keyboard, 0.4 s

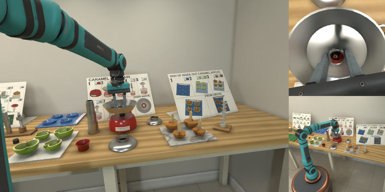R -138 211 746, 0 100 0, -97 0 -24, 36. Base. Camera 337, -1 21 98, 100 6 0

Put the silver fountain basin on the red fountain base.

> d3 f19 w8 x10
